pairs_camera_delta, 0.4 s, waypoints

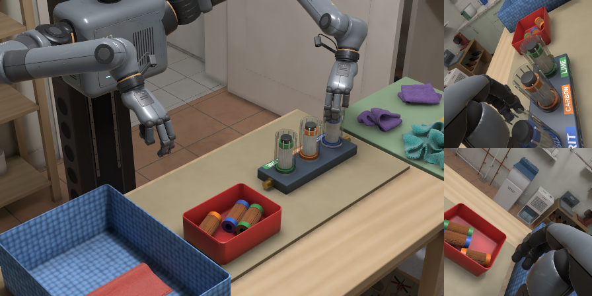R -151 -10 1706, 1 84 54, 64 40 -65, 48, tips 17 14 124, 26 79 125, 6 79 125, -13 40 66. L 306 -103 2024, 1 84 54, 28 -53 80, 50, tips 16 -13 124, 27 -80 125, 6 -80 125, -14 -43 57. Base. Camera 1990, -1 -84 -54

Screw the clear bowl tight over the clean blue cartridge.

R: position x=+0 y=+0 z=+0 rotation rx=+0.0 ry=+0.0 rz=+0.0 grip=-1 thumb thumb_x=+0 thumb_y=+0 thumb_z=+0 index index_x=+0 index_y=+0 index_z=+0 middle middle_x=+0 middle_y=+0 middle_z=+0 ring ring_x=+0 ring_y=+0 ring_z=-1 | L: position x=+0 y=+0 z=+0 rotation rx=+0.3 ry=+41.1 rz=+27.0 grip=-14 thumb thumb_x=+1 thumb_y=-22 thumb_z=-4 index index_x=-1 index_y=+11 index_z=-1 middle middle_x=+0 middle_y=+11 middle_z=-2 ring ring_x=+0 ring_y=+1 ring_z=+1 | base forward=+0 left=+0 turn_left=+0.0
